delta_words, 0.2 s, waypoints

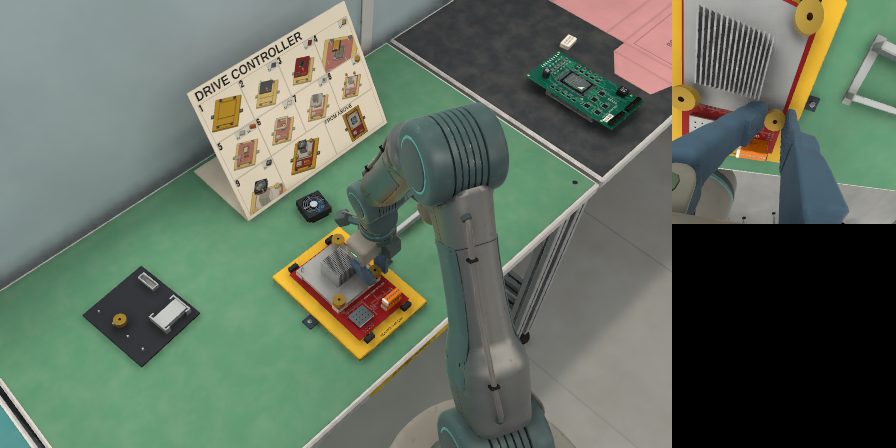R 90 1223 814, 7 99 8, 71 -11 70, 22. Base. Camera 1273, 0 80 60, 100 -1 0

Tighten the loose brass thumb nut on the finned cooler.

R right 0 cw 2 close 22 B500500500
